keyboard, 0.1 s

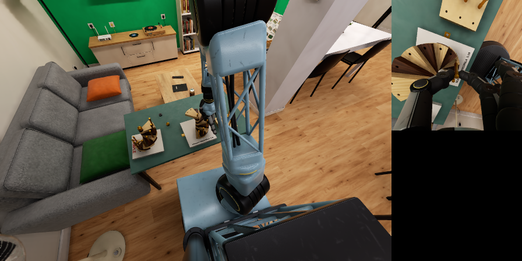R 79 696 554, 2 100 -3, 62 -4 -78, 5, tips 0 -16 175, 30 95 176, 0 13 177, -30 106 172. Base. Camera 1639, 0 83 56, 100 0 0

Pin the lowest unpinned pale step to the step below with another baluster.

> f5 x5
